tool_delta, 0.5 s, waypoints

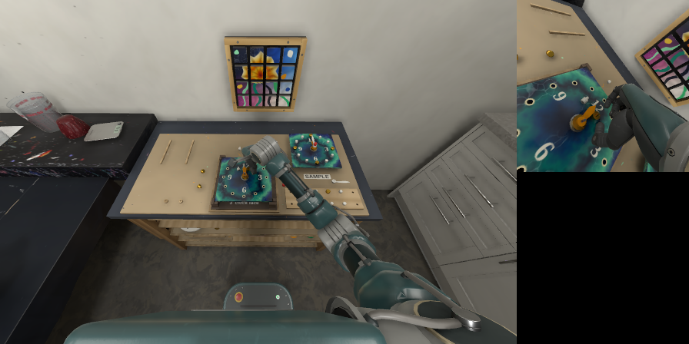R -37 577 445, 0 100 1, -41 -1 91, 19, tips 17 23 106, 17 70 108, 6 44 74, -10 40 66, -22 39 60. Base. Head 0 54. Camera 1455, 0 81 59, 100 0 0

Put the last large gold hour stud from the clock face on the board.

R504502507500500500496t500504499i501497499m500500500r500500500l501500500 B500500500
